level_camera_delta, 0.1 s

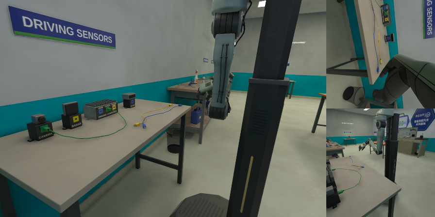R 325 239 1241, 6 75 65, -99 -2 12, 27, tips 20 24 148, 20 88 150, 8 52 90, -13 48 79. Base. Camera 351, 1 26 96, 100 -3 0

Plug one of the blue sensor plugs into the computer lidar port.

R469496497494497502499t500500500i500500500m500500500r500500500 B500500500
